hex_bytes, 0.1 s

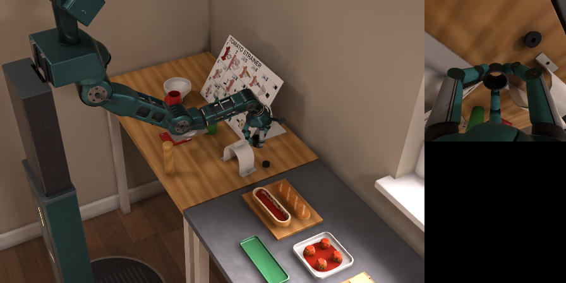R 180 1420 1746, 0 100 0, -74 0 -67, 29, tips 0 -22 152, 20 12 152, -20 12 152. Base. Camera 2335, 0 63 78, 100 0 0

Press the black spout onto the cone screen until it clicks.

8008017FA800800800E81800800800800800800800800800800800800
